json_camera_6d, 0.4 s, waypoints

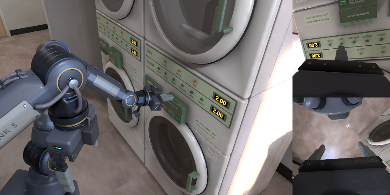R -139 139 505, 0 81 59, 21 -58 79, 110. L 107 0 1049, 83 -2 55, -41 -68 60, 0. Camera 1682, 0 -81 -59
{"right": {"position": [-0.139, 0.139, 0.505], "rotation": [-0.977, -0.128, 0.168, 0.211, -0.577, 0.789], "gripper": 0.110}, "left": {"position": [0.107, 0.000, 1.049], "rotation": [-0.368, 0.728, 0.578, -0.412, -0.685, 0.601], "gripper": 0.000}}

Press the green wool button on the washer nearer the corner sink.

{"right": {"position": [-0.139, 0.139, 0.505], "rotation": [-0.977, -0.128, 0.168, 0.211, -0.578, 0.788], "gripper": 0.110}, "left": {"position": [0.149, -0.002, 1.070], "rotation": [-0.093, 0.802, 0.590, -0.513, -0.547, 0.662], "gripper": 0.000}}
